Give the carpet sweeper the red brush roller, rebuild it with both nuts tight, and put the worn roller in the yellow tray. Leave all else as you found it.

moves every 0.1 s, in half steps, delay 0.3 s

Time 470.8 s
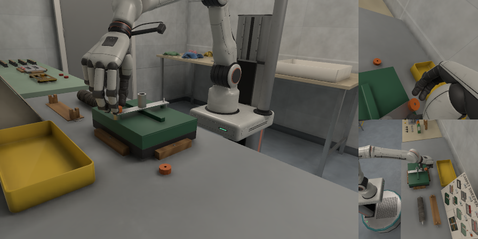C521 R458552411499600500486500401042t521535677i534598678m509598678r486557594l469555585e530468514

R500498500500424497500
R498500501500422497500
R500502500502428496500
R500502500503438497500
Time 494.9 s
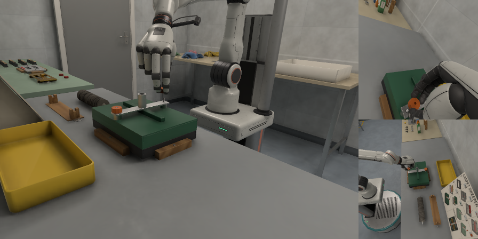C521 R489546440501600498488498401020t522547676i534589678m509587677r485561580l469559572e563462543

R498504501
R498508501
R498512501
R498510501
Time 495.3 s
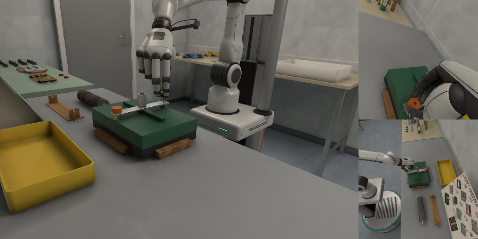C521 R489549441501600499489500401020t522547676i534589678m509587677r485561580l469559572e562462542

R500506500
R501502502
hold
hold
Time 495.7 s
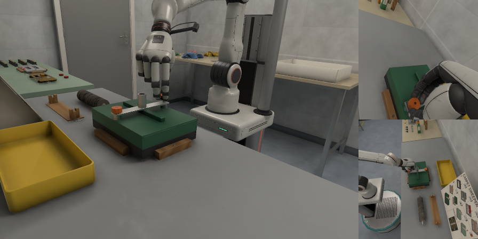C521 R488551441501600500489500401020t522547676i534589678m509587677r485561580l469559572e561462541

hold
hold
hold
R500500500
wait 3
R500498500500474500500
R500500500500446500500
R497502500500434500500t503510498m499498500
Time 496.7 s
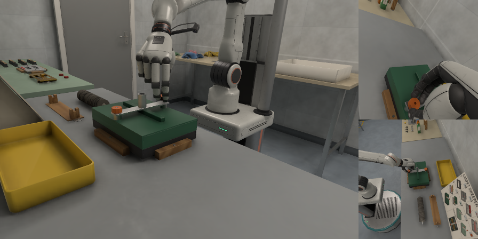C521 R488552441501600500489500401020t522547676i534589678m509587677r485561580l469559572e561462541

R497502500499426498500
R497502497500416497500
R497502497503416497500
R499504498503416497500
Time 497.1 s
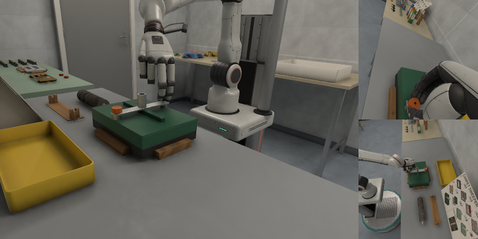C521 R488552441500600499528499404020t523547676i534589678m509587677r485561580l469559572e554461535

R502502499503416497500
R502504499503428497500
R500506500503460497500t499510497i498490497m501500500
R498508501503504497500
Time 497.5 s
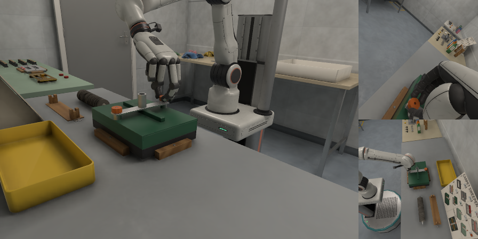C521 R488552440500600499580500440020t524547676i534590678m508587677r485561580l469559572e538464522

R500506503502552499500t496510497
R498506504502586499500
R498504504500596500500
R498504504498596501500
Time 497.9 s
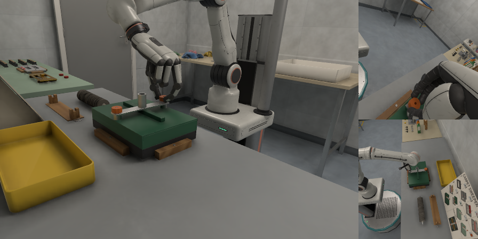C521 R488553440501600500589499454020t525547676i533589678m509587677r485561580l469559572e532467516

R498504504497588503500
R500504503497576505500
R500504503498570504500
R498504504498566504500t501510497i499492498m500498499
